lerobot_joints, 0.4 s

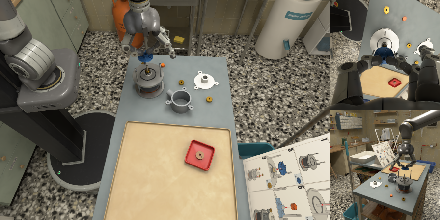R joints 26 0 22 113 -23 80 -33, 475 -33 1057, 0 -1 -100, 99 11 0, 9, tips 0 -19 159, 30 98 176, 0 13 160, -30 95 176. Torso joints 676. Camera 476 -603 1563, 6 53 -85, 99 -14 -2
{"j1.pos": 26.0, "j2.pos": -0.2, "j3.pos": 21.6, "j4.pos": 112.9, "j5.pos": -22.9, "j6.pos": 79.7, "j7.pos": -33.4, "grip.pos": 6, "thumb_x.pos": 0.0, "thumb_y.pos": -19.4, "thumb_z.pos": 158.5, "index_x.pos": 30.3, "index_y.pos": 97.6, "index_z.pos": 175.5, "middle_x.pos": 0.0, "middle_y.pos": 12.7, "middle_z.pos": 160.3, "ring_x.pos": -30.3, "ring_y.pos": 95.0, "ring_z.pos": 176.3, "t1.pos": 676.2}

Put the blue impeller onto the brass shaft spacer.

{"j1.pos": 25.9, "j2.pos": 0.1, "j3.pos": 21.6, "j4.pos": 113.5, "j5.pos": -22.3, "j6.pos": 78.4, "j7.pos": -32.9, "grip.pos": 0, "thumb_x.pos": 0.0, "thumb_y.pos": -12.4, "thumb_z.pos": 154.8, "index_x.pos": 30.3, "index_y.pos": 97.2, "index_z.pos": 175.7, "middle_x.pos": 0.0, "middle_y.pos": 2.1, "middle_z.pos": 154.8, "ring_x.pos": -30.3, "ring_y.pos": 94.6, "ring_z.pos": 176.5, "t1.pos": 676.2}
